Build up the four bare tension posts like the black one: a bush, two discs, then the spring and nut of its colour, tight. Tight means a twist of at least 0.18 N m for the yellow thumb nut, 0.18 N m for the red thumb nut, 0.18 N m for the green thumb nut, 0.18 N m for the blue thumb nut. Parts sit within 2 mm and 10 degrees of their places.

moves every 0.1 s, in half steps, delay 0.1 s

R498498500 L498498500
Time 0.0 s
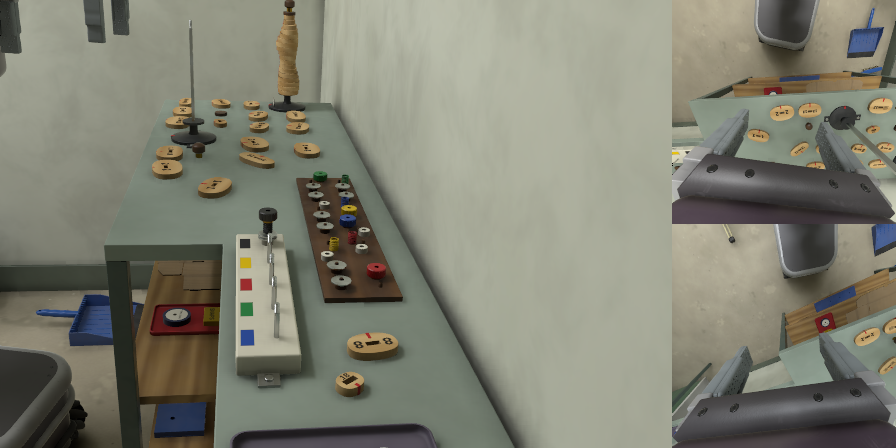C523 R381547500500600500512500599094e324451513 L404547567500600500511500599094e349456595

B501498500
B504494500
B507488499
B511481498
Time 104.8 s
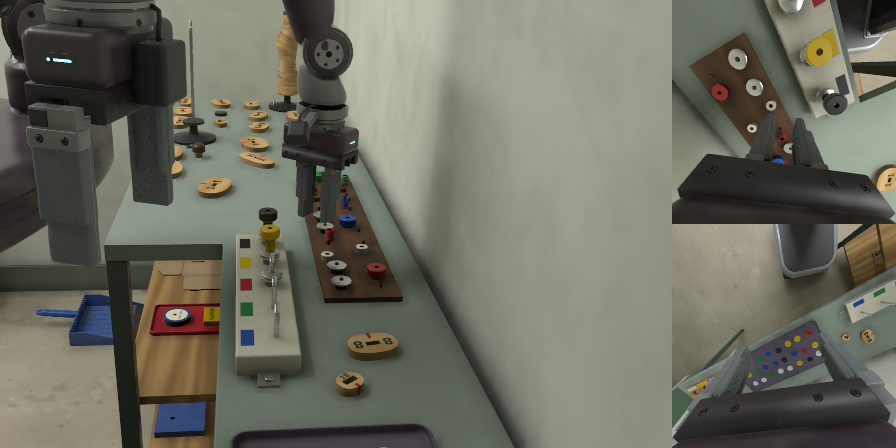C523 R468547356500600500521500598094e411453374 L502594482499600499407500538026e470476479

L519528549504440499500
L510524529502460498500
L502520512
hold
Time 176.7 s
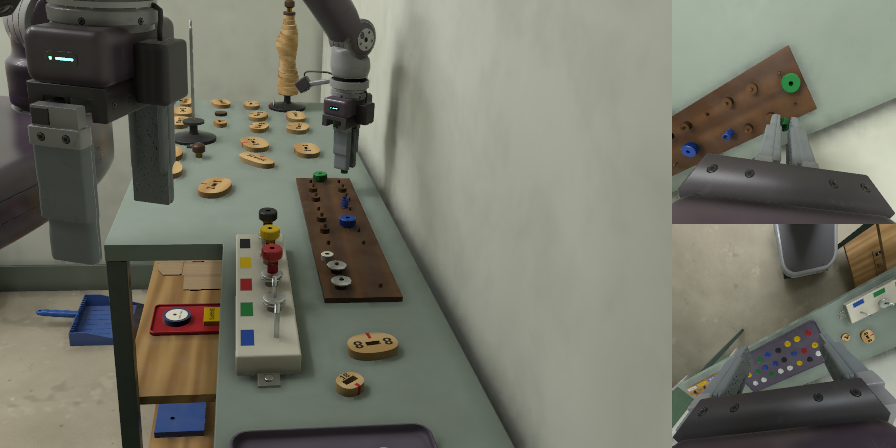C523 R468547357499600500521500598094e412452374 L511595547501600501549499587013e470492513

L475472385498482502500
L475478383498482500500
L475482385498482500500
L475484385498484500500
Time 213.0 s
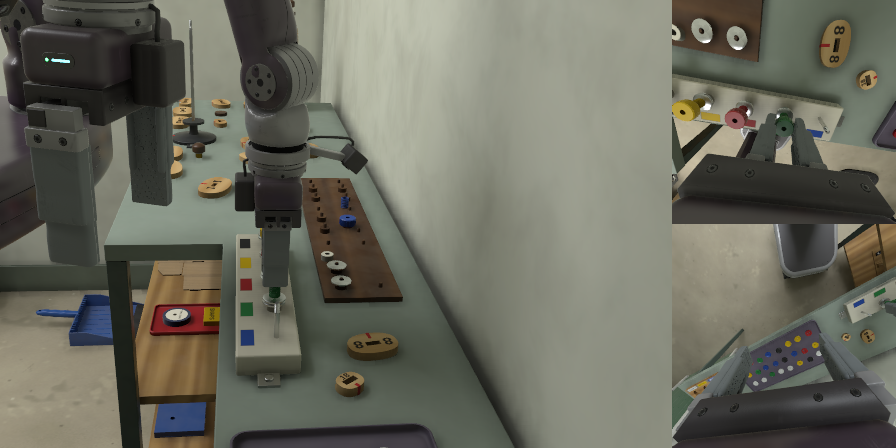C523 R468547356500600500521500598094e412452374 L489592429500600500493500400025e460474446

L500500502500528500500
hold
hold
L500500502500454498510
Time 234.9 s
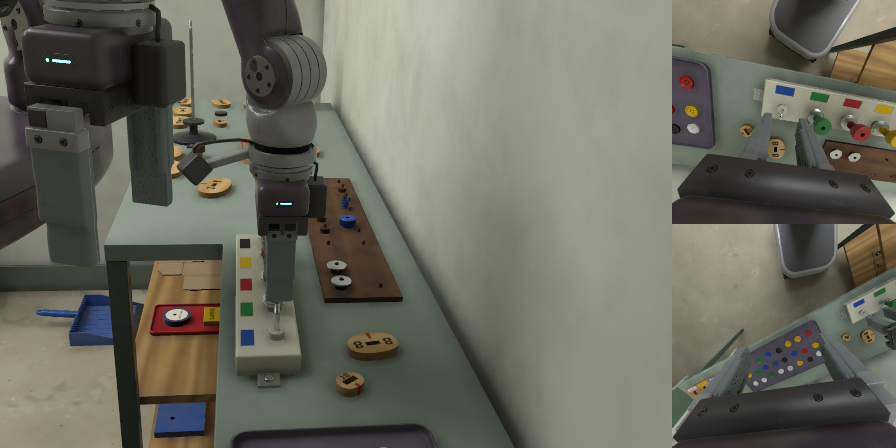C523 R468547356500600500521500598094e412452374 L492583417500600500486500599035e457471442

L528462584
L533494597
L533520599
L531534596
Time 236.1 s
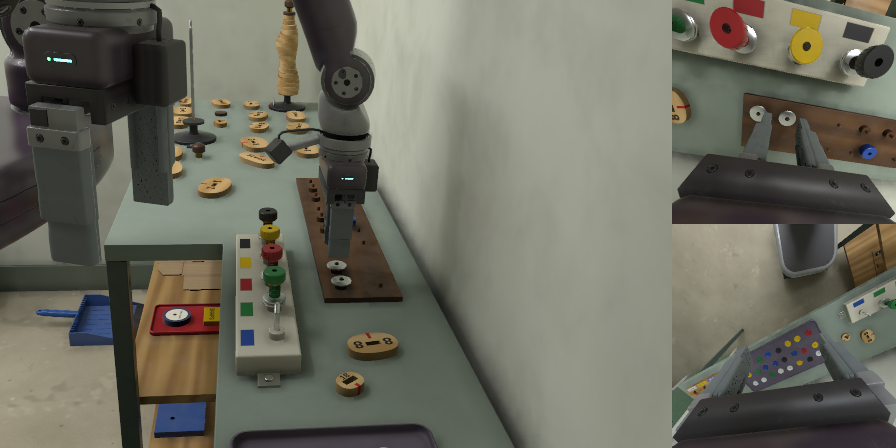C523 R468547357500600500521500598094e411452374 L508599464499600500486500599035e474481466

L498512502
L498504500
hold
hold
hold
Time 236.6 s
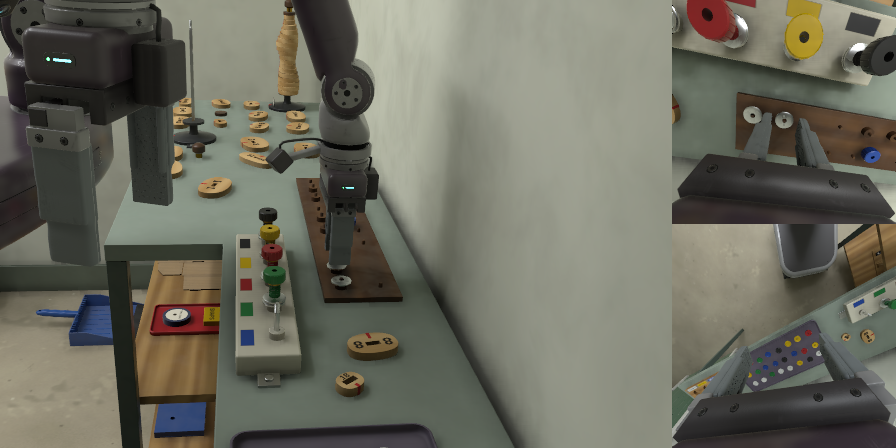C523 R468547356500600500521500598094e411452374 L508601465500600500486500599035e475482467

L498512502
L498524502
L498524502
L498514500
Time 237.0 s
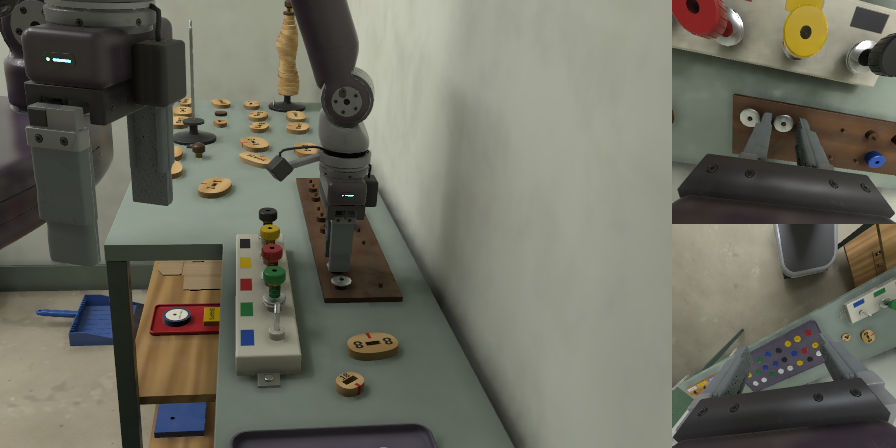C523 R468547356500600500521500598094e411452374 L508605465499600500486499599035e477485467

L500506500
L500500500
hold
L498498500500502498489
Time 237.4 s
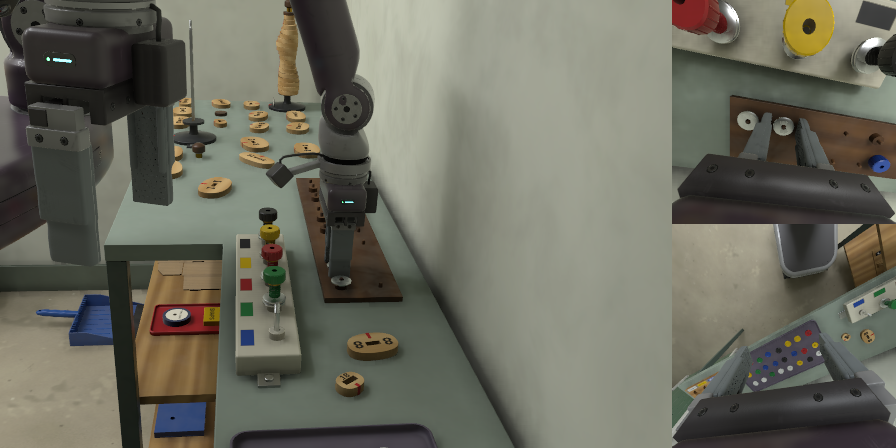C523 R468547356500600500521500598094e411452374 L509605465500600500486499599035e477486467

L498498500
L498498500500500500500
hold
L498498500500500500497
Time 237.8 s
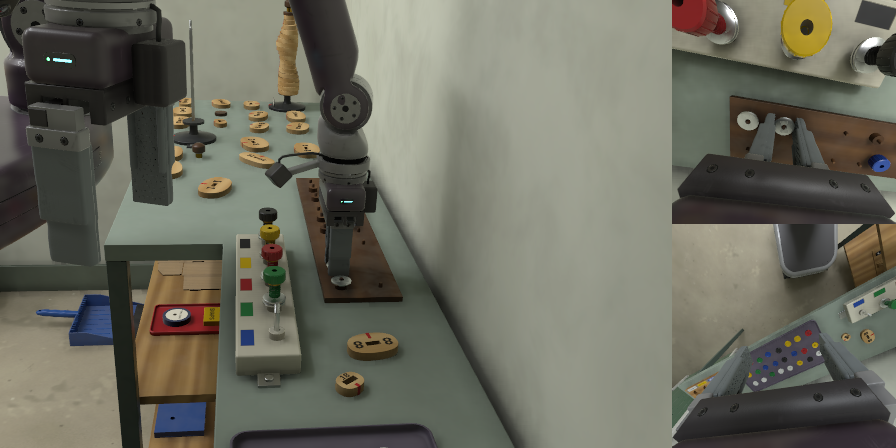C523 R468547356500600500521500598094e411452374 L509605465500600500487500599026e477486467

hold
L498498500500500500497
L498498500500500500497
L498498500500500500497
L498494500500500500497
L498476498500500500497
L496454489500500500497
L485444456500500500497
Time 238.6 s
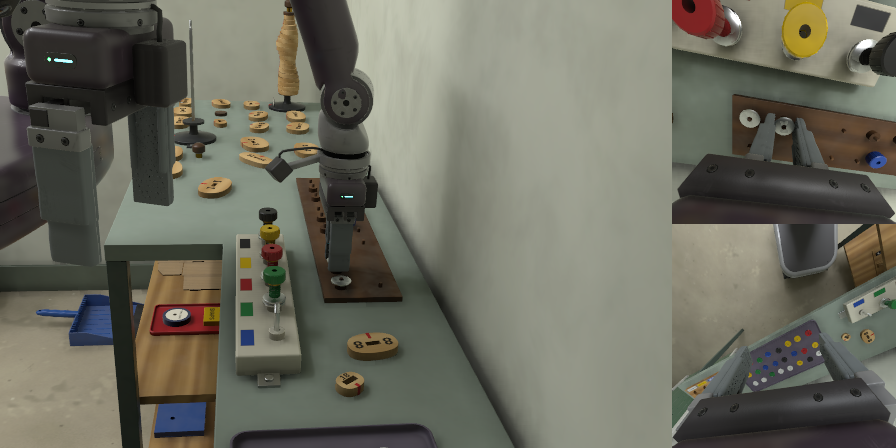C523 R468547357499600500521500598094e411452374 L508601464500600500487500599026e475482466

L471446422500500500497
L462454400500500500497
L461460394500500500497
L461468394498500502497
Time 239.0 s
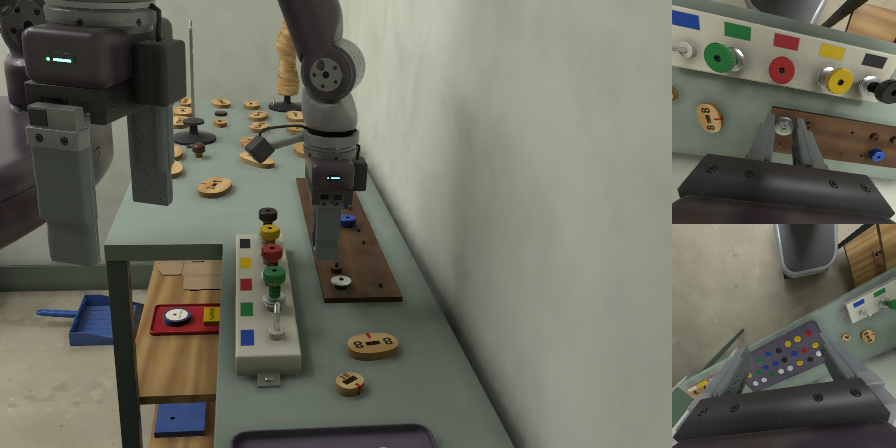C523 R468547356499600500521500598094e411452374 L503592448501600501487499599026e468476459

L461472394
L463478393498500500500
L462484398
L468498415
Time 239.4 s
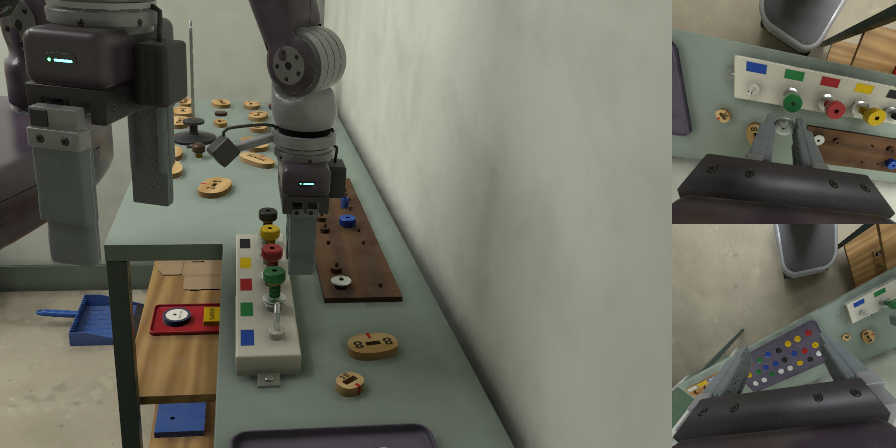C523 R468547356499600500521500598094e412452374 L495586423500600501487499599026e460473444

L476510434
L486520462
L493524487
L498516500
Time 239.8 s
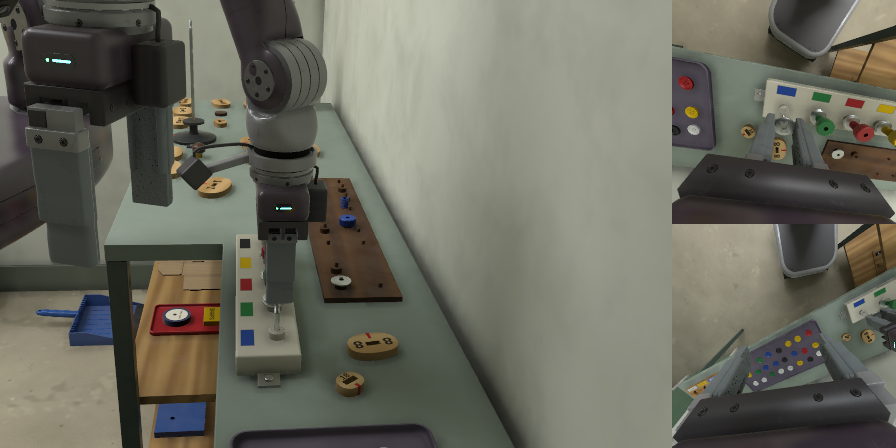C523 R468547356500600500521500598094e412452374 L492590414500600501487499599026e459476438

hold
hold
hold
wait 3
L498504500
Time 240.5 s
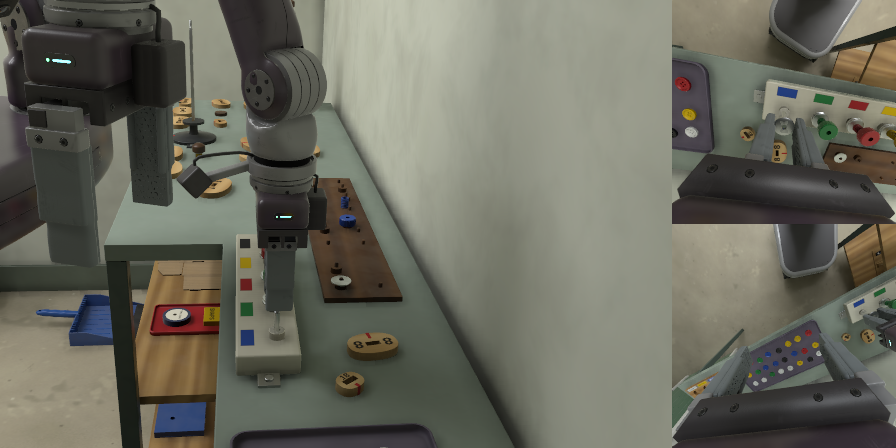C523 R468547356500600500521500598094e412452374 L492591414500600500487500599026e460476438

L498510500
L498516500
L498518500
L498516500
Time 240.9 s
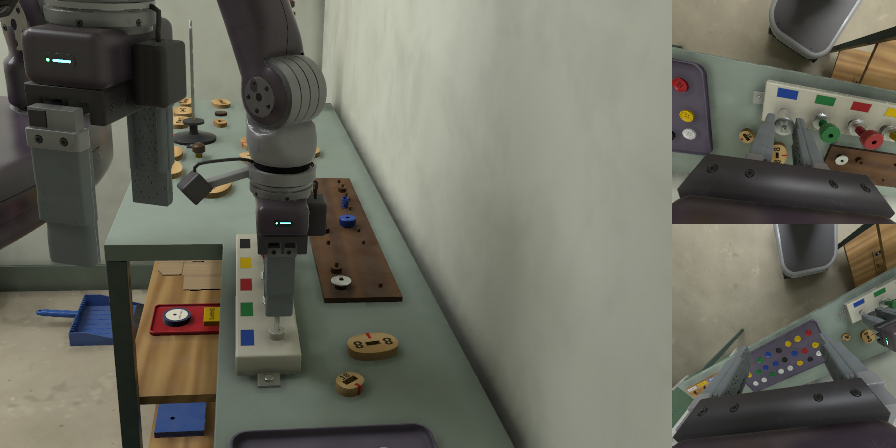C523 R468547356500600500521500598094e412452374 L492593414500600500487500599026e461478437

L498512502
hold
L497502503500500500506
hold
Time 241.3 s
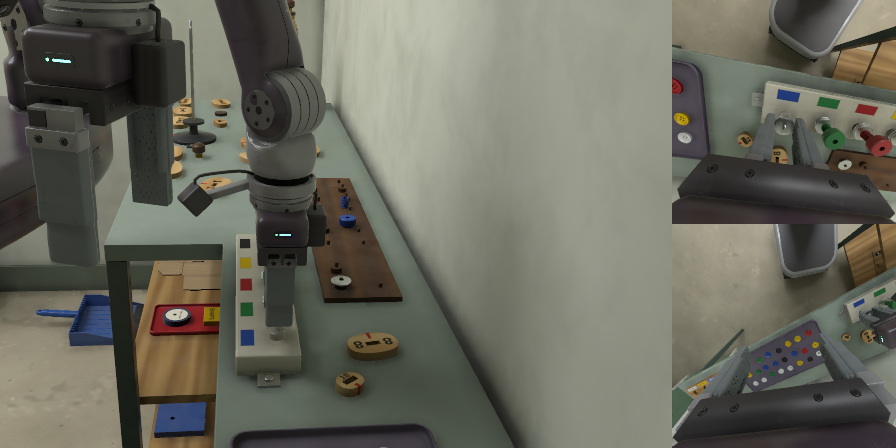C523 R468547356500600500521500598094e412452374 L492595414500600500487500599026e462479437

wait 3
L497498503
L497496503
hold
hold
L498500502
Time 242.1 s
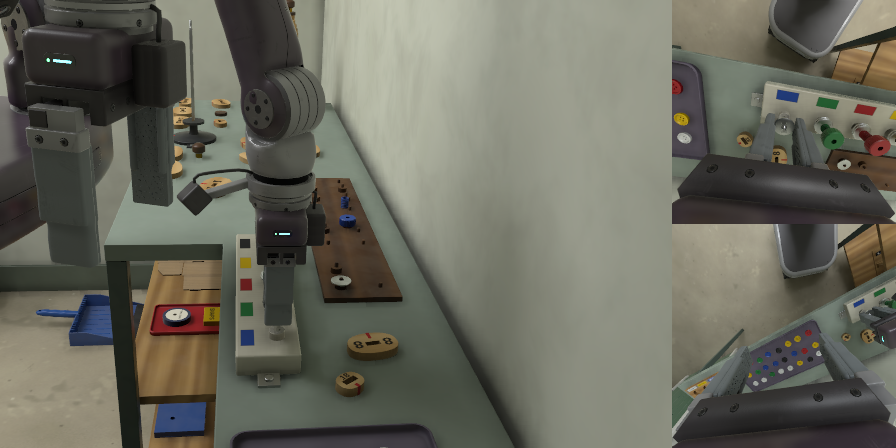C523 R468547356500600500521500598094e412452374 L491595414500600500487500599026e461479437

L498504502
hold
hold
L500498500
